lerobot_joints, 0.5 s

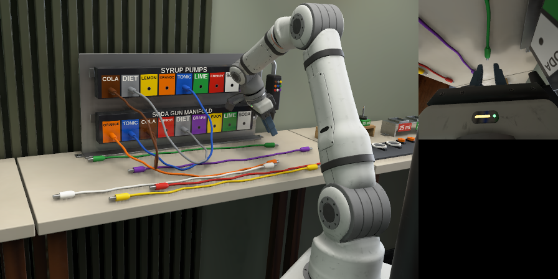R joints 34 25 94 -34 65 111, 448 -402 61, -28 -43 -86, 77 -63 6, 24. Torso joints 278. Base. Camera -145 845 421, 53 -80 -28, -82 -57 5
{"j1.pos": 34.4, "j2.pos": 24.6, "j3.pos": 93.8, "j4.pos": -34.0, "j5.pos": 65.1, "j6.pos": 111.3, "grip.pos": 22, "t1.pos": 278.2, "forward.pos": 0.0, "left.pos": 0.0, "turn_left.pos": 0.0}

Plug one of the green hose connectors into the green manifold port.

{"j1.pos": 34.4, "j2.pos": 25.8, "j3.pos": 95.1, "j4.pos": -34.4, "j5.pos": 62.1, "j6.pos": 110.9, "grip.pos": 22, "t1.pos": 278.1, "forward.pos": 0.0, "left.pos": 0.0, "turn_left.pos": 0.0}
